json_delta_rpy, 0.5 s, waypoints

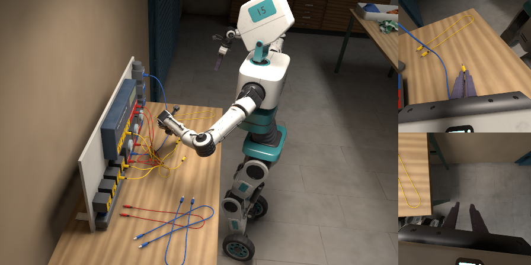R 415 -439 191, 25 2 -97, 10 -100 0, 32. L 417 196 74, -1 -61 -79, -100 1 0, 4. Base. Camera -196 1679 1274, 25 -76 -59, -93 -35 6

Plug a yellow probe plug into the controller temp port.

{"right": {"position": {"x": -0.3, "y": 0.0, "z": 0.1}}, "left": {"position": {"x": 2.5, "y": -26.6, "z": -19.6}, "rotation": {"roll": -2.1, "pitch": -0.2, "yaw": -2.1}, "grip": 0.25}}
